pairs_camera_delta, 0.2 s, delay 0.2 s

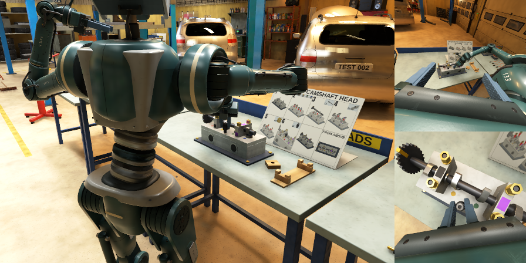R 125 -30 1316, 9 67 74, 98 7 -19, 20. L -329 -380 1094, 94 23 26, 17 34 -92, 110. Base. Camera 554, -1 -94 -35

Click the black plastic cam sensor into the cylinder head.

R: position x=+2 y=+9 z=+6 grip=-10 | L: position x=+0 y=+0 z=+0
